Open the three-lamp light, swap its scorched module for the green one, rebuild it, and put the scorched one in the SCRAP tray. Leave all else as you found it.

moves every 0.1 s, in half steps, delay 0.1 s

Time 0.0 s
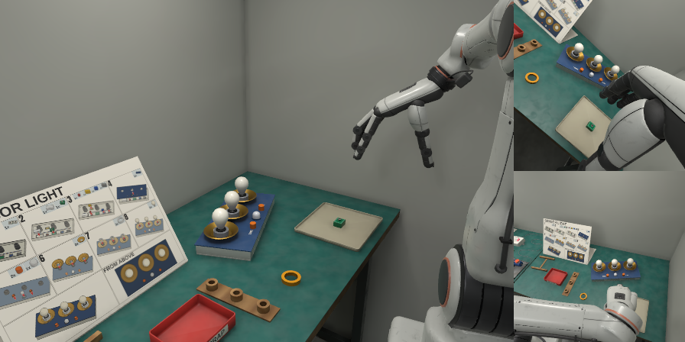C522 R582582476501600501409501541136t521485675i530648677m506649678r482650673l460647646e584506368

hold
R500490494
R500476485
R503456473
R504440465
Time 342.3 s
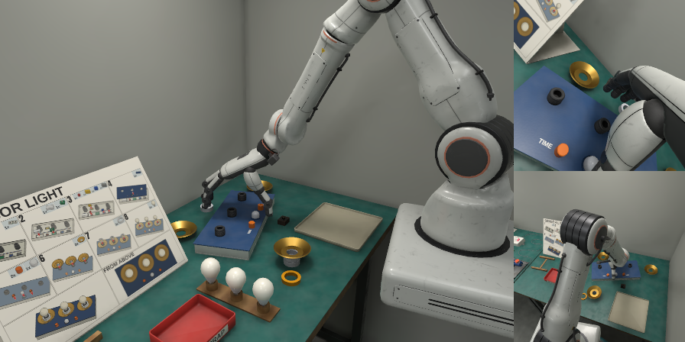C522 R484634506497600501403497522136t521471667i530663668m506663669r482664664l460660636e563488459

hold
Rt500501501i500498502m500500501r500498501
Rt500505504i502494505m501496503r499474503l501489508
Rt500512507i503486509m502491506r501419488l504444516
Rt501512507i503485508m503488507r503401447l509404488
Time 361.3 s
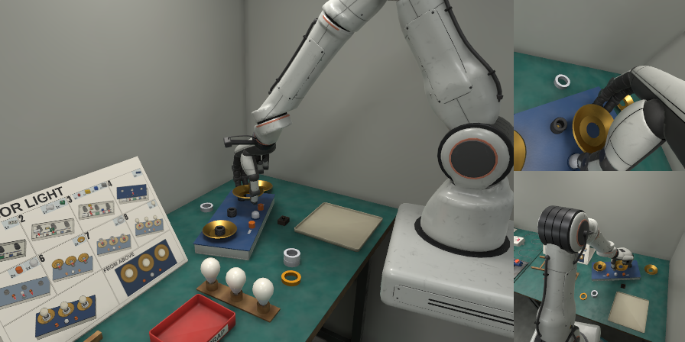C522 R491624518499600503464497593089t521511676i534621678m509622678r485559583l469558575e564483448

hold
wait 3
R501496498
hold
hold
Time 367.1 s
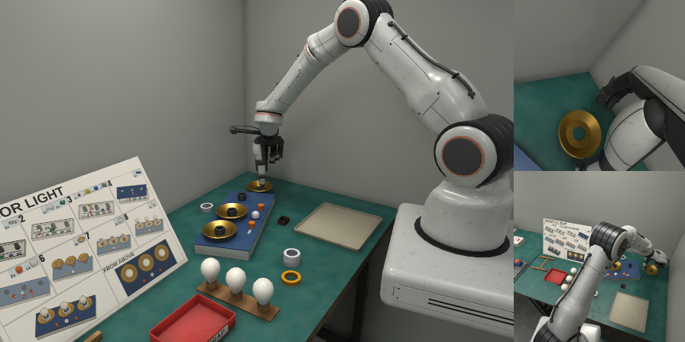C522 R501635575500600502498498600109t522501676i534631678m509631678r486557594l470555585e557505477

R491526501
R496526498
R499524497
R501520498
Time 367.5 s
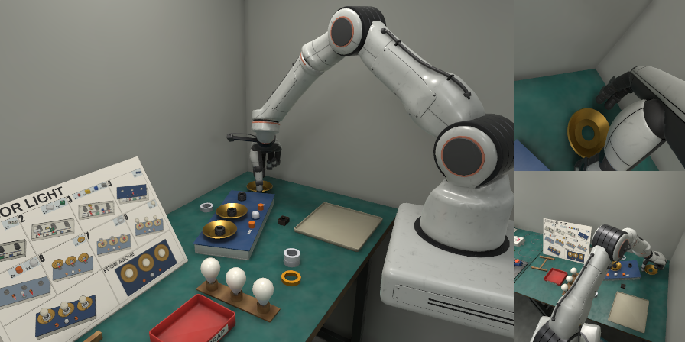C522 R499641576500600502498498600109t522501676i534631678m509631678r486557594l470555585e554510479

R500514500
hold
R503502499
hold
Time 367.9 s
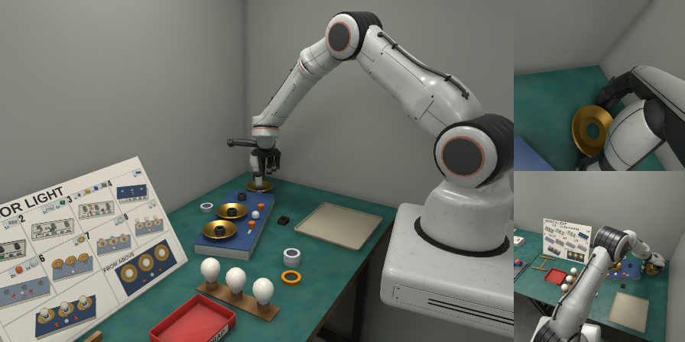C522 R499645576500600502498498600109t522501676i534631678m509631678r486557594l470555585e553512480

Rt500504500i500497500m500497500
Rt500510500i500491500m500491500
Rt500502500i500499500m500499500
Rt500506500i500498500m500498500r500500498l501500498
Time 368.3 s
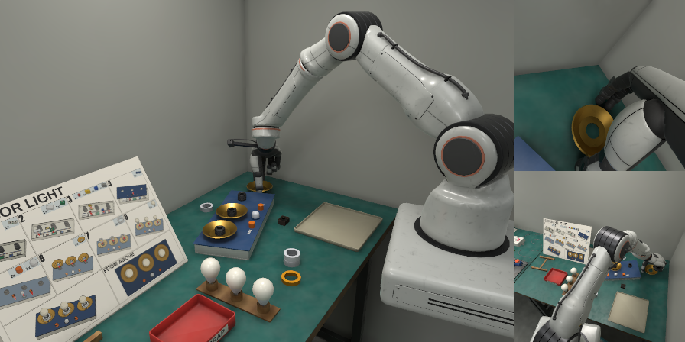C522 R499645576500600502498498600101t522505676i534627678m509628678r486557594l470555585e553512480

Rt500507500i500497500m500497500r500500496l501500496
Rr500500496
Rt500506500i500496500m500496500r500500496l501501496
R501498498t500506500i500496500m500496500r500500496l501501496
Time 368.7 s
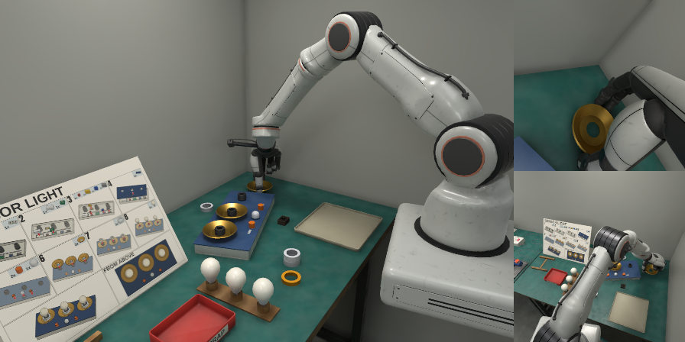C522 R499645576500600502498498600091t522511676i534623678m509624678r486557590l470555581e553512480

Rr500500496
Rt500506500r500501496l500501497
Rm500497500
Rr499502498l500501498
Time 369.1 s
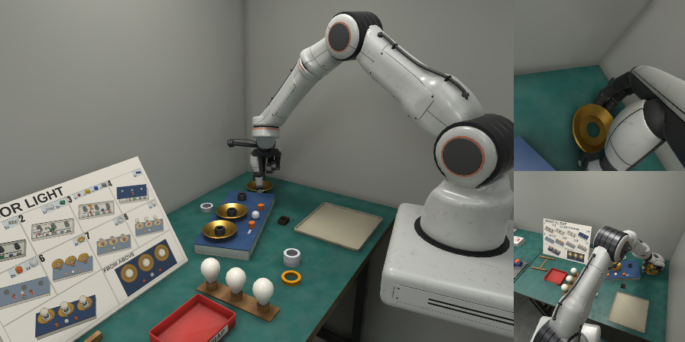C522 R499645576500600502498498600089t521512676i534622678m509622678r486557586l470557577e553512480

Rr499502498l500501499
R501496498
R501490498
R501482498
R501476498
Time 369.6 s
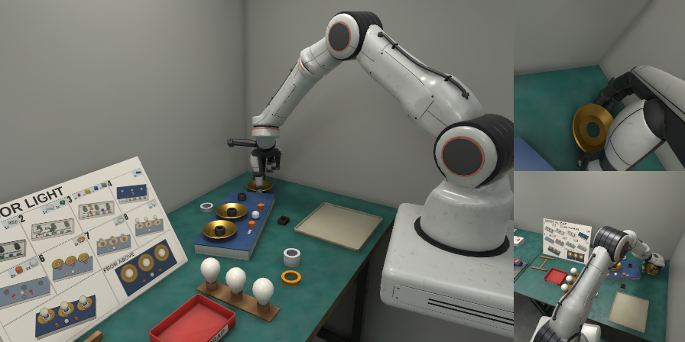C522 R499644576500600502498498600089t521512676i534622678m509622678r486559583l469558575e554511480

R500468494
R500456478500494500500
R500448459500488500500
R497450434500484500500
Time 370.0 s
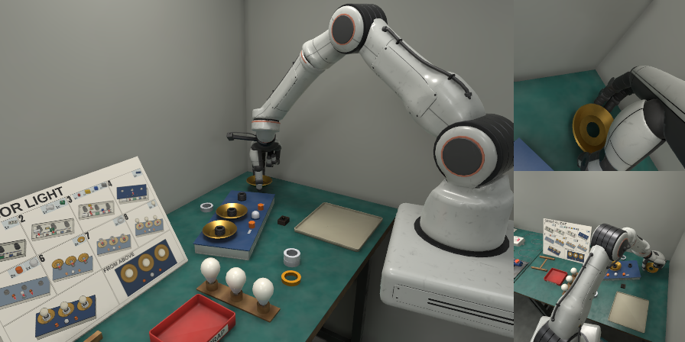C522 R499638574500600503497497600089t521512676i534622678m509622678r486559583l469558575e555507477

R496458416500480500500
R497466412498480499500
R497472419498482499500
R499476430498484499500
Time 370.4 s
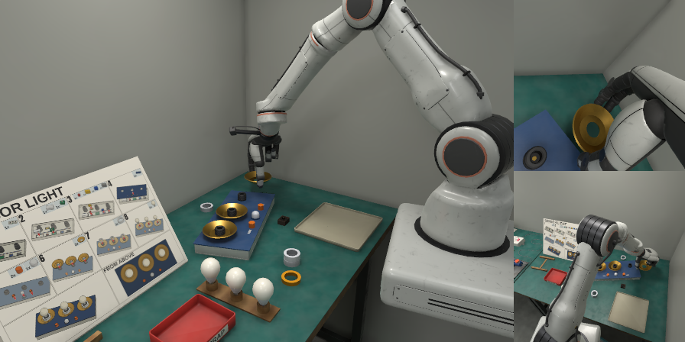C522 R498628558499600503483497598089t521512676i534622678m509622678r486559583l469558575e560494467

R498480441498488499500
R501486457496492498500
R500490468496494498500
R501494483
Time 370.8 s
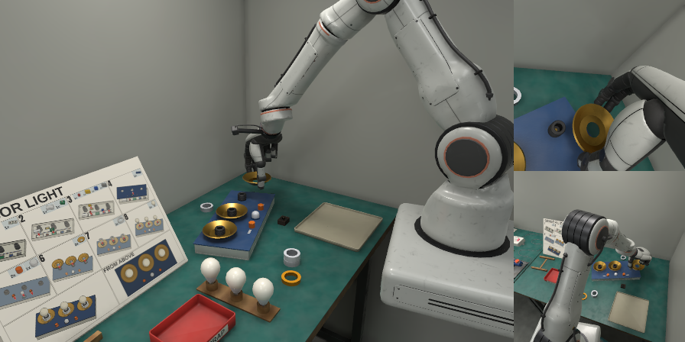C522 R497624545500600503474497596089t521512676i534622678m509622678r486559583l469558575e563488460

hold
hold
R503500499499500502500
hold
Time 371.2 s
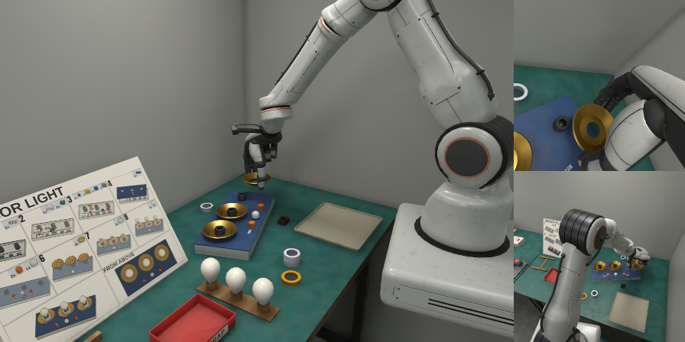C522 R497623543500600502473498596089t521512676i534622678m509622678r486559583l469558575e564487458

hold
R487500495
R470506490501500498500
R459512485
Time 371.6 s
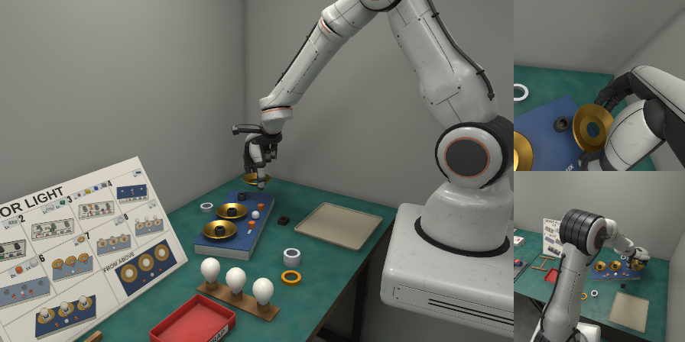C522 R496624543499600502473498596089t521512676i534622678m509622678r486559583l469558575e563487459

R455514484503500499500
R462518487
R472522490
R485526494500500500500
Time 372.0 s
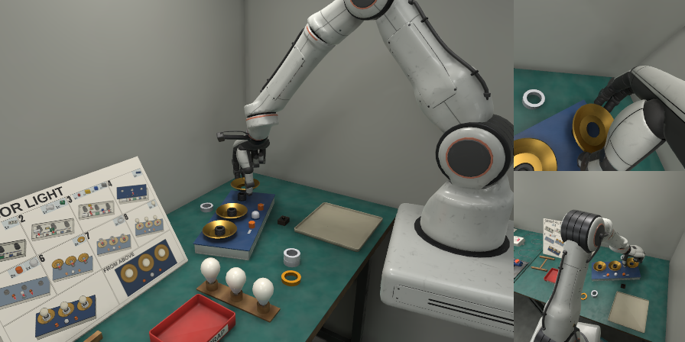C522 R487627540501600503473497596089t521512676i534622678m509622678r486559583l469558575e557491459

R494526498
R503524499
R503518499
R503514499
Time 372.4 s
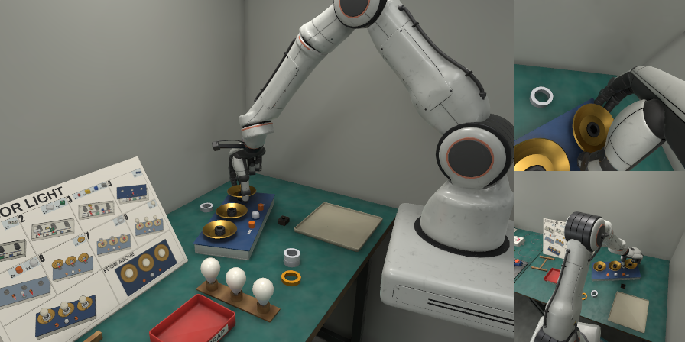C522 R485634539501600503473497596089t521512676i534622678m509622678r486559583l469558575e553495461

R502512501
R502506501
hold
hold
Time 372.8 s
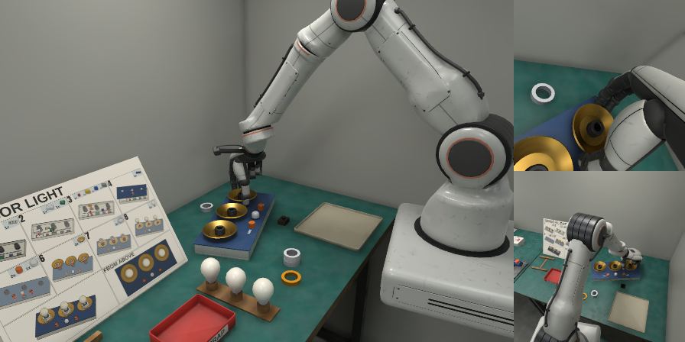C522 R485637539501600503473497596089t521512676i534622678m509622678r486559583l469558575e552496462

Rt501505500
Rt500502500i500499500m500499500
Rt500499500i500501500m500501500
Rt500499500i500502500m500502500
Rt500498500i500502500m500502500
Rt500497500i500503500m500503500
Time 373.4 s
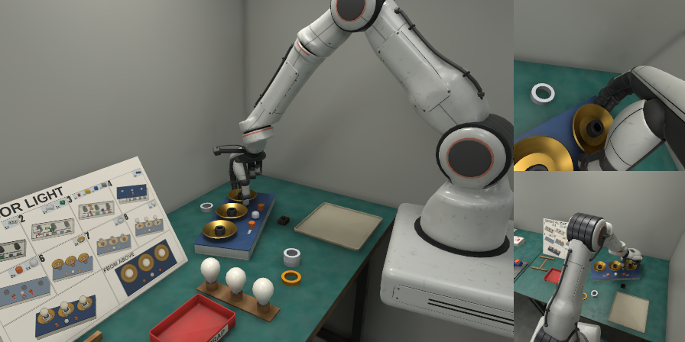C522 R485637539501600503473497596092t522511676i534623678m509624678r486559583l469558575e552496462

Rt500493500i500505500m500505500r500499502l500499502
Rt500492500i500507500m500507500r500499503l500500504
Rm500505500l500500504
Rm500502500r500500503l500500504
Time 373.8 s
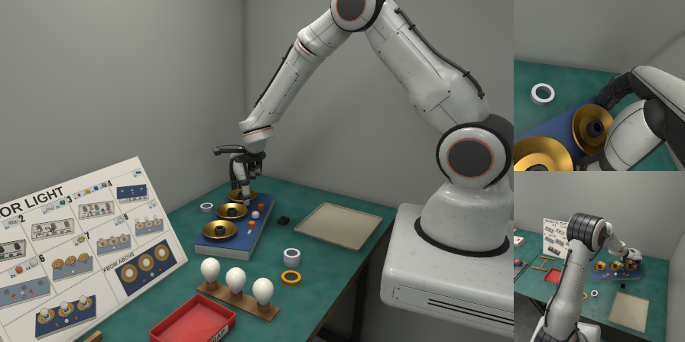C522 R485637539501600503473497596106t521503676i534630678m509630678r486558585l469558578e552496462

R501496498r500500503
R501480498r500500503l500500502
R505462493500502500500t500504500i500497500m500497500r500499506l501498504
R513454473500510500500t500510500i500491500m500492500
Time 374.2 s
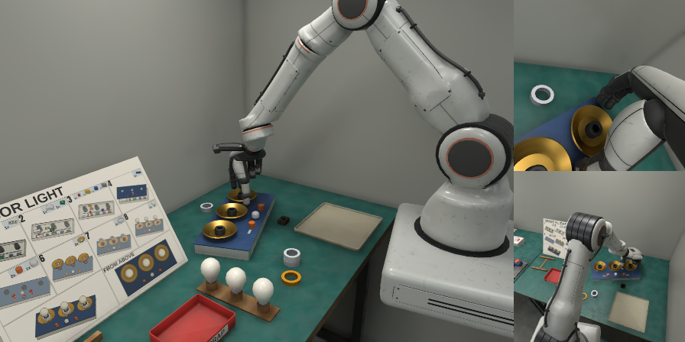C522 R485634539501600503473497596108t521502676i534631678m509631678r486558589l469558581e553496461

R526460448500520500500t500513500i500488500m500488500
R535478426500528500500t500513500i500488500m500488500
R542494409498536499500t500511500i500488500m500488500
R547504402498542499500t500511500i500488500m500488500
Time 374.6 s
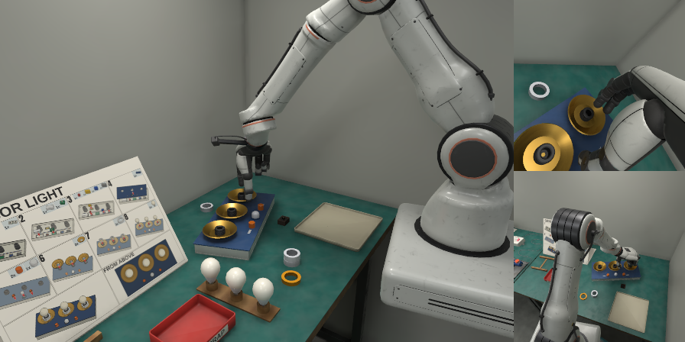C522 R491627527500600503490497599080t522516676i534617678m509618678r486557594l469556584e557488453

R548504401498546499500t500510500i500488500m500488500
R548506401496548498500t500509500i500495500m500494500
R547506402496548498500t500502500i500495500m500494500
R549506403496550498500t500502500
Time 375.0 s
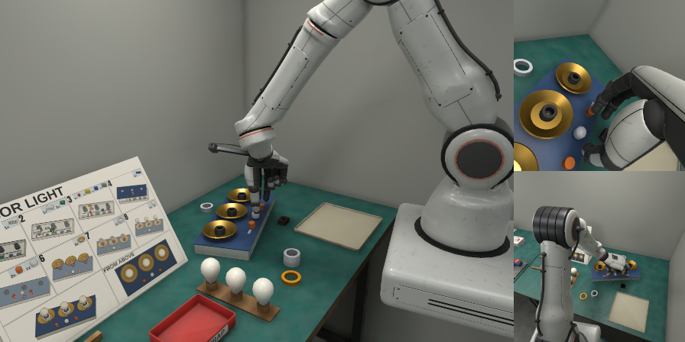C522 R501628506500600503525497597055t522528676i534605678m509605678r486557594l469556584e557485443

R549504403496550498500t500502500
R547506402494548500500m500499499
R547506402496546500500t500505499i499497499m500497499r500500496l501500496
R545504406496542498500t499500500i500499500m501500500r500500501l501500500
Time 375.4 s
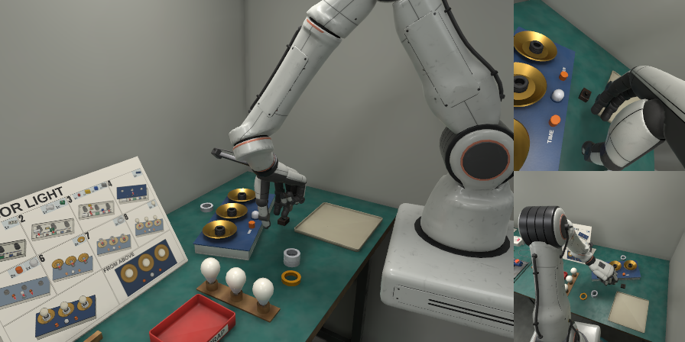C522 R511629484500600502558499581050t522530676i534602678m509601678r486557594l469556584e556483436

R543504412496536498500t500503500i500498500m500499500r500500499l501500500
R538504425496530500500t500499501i500501501m500502501r500500502l500500502
R532504438496522500500i500501500m500501500
R524502453496516498500
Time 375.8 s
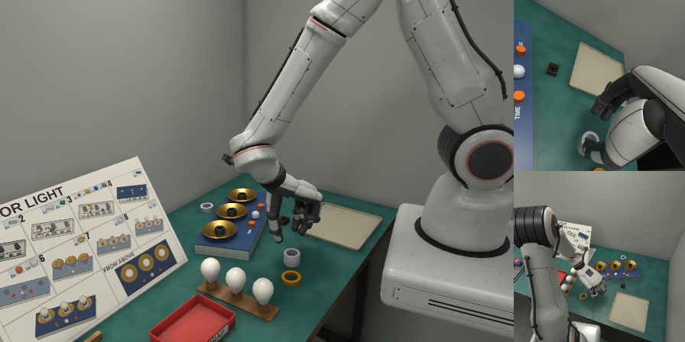C522 R519630466499600502577499563048t521532677i534601678m509601678r486557593l470556584e557482430

R517500468496510498500
R511500483
hold
hold
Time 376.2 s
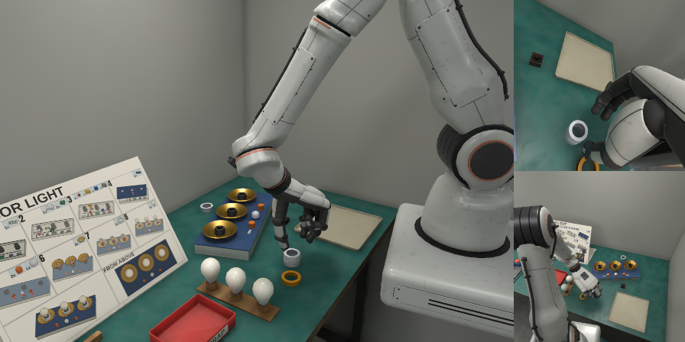C522 R522630460500600501581500559049t521531677i534601678m509601678r486557593l470556584e558482428

hold
hold
R494510508
R489522517
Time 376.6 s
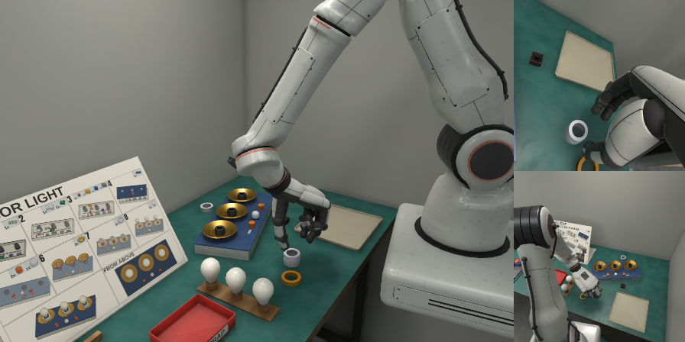C522 R522630461500600500581500559049t521531677i534601678m509601678r486557593l470556584e558482428

R491528518
R495528513
R497528507
R501526503
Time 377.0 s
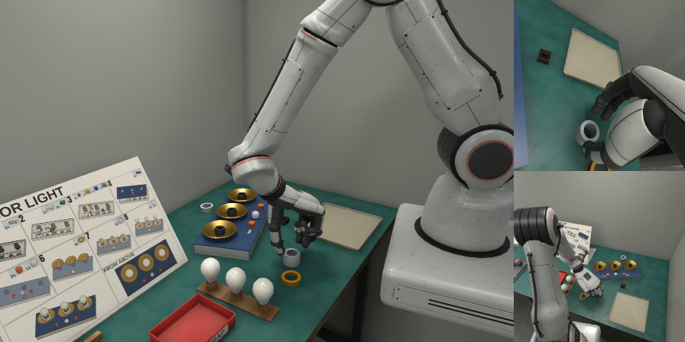C522 R520637464500600500581500559049t521531677i534601678m509601678r486557594l470556584e552485430

R504522500
R502516501
R502508501
hold
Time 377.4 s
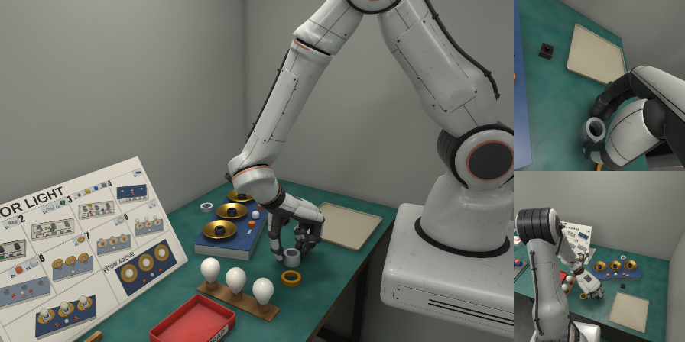C522 R520642464500600500581500559049t521531677i534601678m509601678r486557594l470556584e548488431

hold
Rt500504500i500498500m500498500
Rt500506500i500496500m500495500
Rt500506500i500496500
Rt500505500i500496500m500495500
